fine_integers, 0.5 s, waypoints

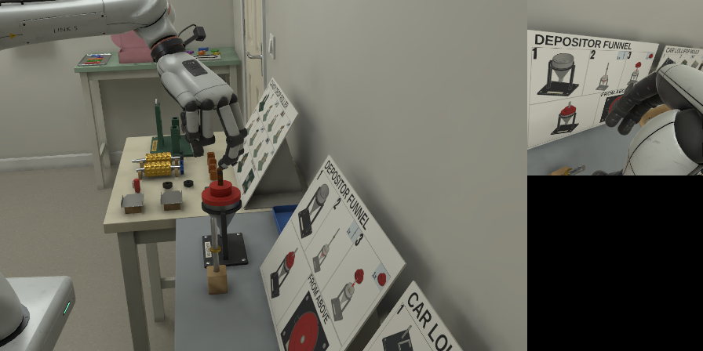R 534 80 303, 0 0 -100, 72 -69 0, 62, tips 22 25 176, 33 107 178, 9 108 178, -14 57 93, -30 55 84. Base. Camera 607 -901 675, 2 92 -40, 100 -3 -2
53355,8018,30301,28854,12373,-13,6173,2159,2479,17642,3327,10748,17789,896,10815,17778,-1398,5682,9315,-3029,5543,8407,0,0,0

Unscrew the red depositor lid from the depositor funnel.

53985,20622,28095,31360,3132,-178,6586,2154,2302,17624,3354,11013,17771,884,10979,17760,-1453,5700,9308,-2970,5540,8457,12,-9,1
